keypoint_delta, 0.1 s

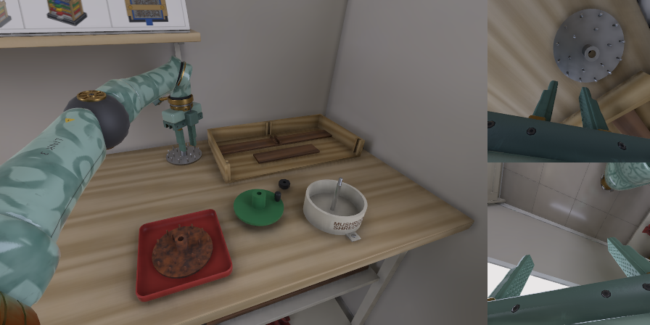R 524 188 -356, 0 100 0, -80 0 60, 110. L -174 345 638, 1 100 0, 57 0 82, 33. Base. Head 37 33. Camera 1295, 0 54 84, 100 0 0

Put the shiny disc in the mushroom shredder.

R500500500 L500500500500500501500500500 B501503500
